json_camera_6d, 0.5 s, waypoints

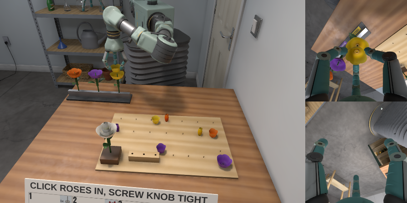R -443 -697 1537, 0 81 58, 34 55 -77, 142, tips 0 -82 147, 71 41 147, -71 41 147. L -187 -181 1052, -5 80 60, 94 24 -25, 49, tips 0 31 147, 28 -16 146, -29 -17 146. Base. Camera 672, 0 -81 -58
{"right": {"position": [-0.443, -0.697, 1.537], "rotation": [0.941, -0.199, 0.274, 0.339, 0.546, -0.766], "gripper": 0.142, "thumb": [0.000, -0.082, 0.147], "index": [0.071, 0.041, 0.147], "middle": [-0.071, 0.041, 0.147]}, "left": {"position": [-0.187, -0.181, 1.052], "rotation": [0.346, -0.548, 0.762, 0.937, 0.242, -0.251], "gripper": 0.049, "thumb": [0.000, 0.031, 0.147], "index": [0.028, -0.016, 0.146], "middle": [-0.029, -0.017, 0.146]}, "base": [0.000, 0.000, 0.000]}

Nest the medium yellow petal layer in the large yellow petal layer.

{"right": {"position": [-0.443, -0.697, 1.536], "rotation": [0.941, -0.198, 0.275, 0.339, 0.546, -0.766], "gripper": 0.142, "thumb": [0.000, -0.082, 0.147], "index": [0.071, 0.041, 0.147], "middle": [-0.071, 0.041, 0.147]}, "left": {"position": [-0.186, -0.161, 1.066], "rotation": [0.346, -0.550, 0.760, 0.937, 0.242, -0.251], "gripper": 0.034, "thumb": [0.000, 0.027, 0.145], "index": [0.025, -0.012, 0.145], "middle": [-0.026, -0.015, 0.145]}, "base": [0.000, 0.000, 0.000]}
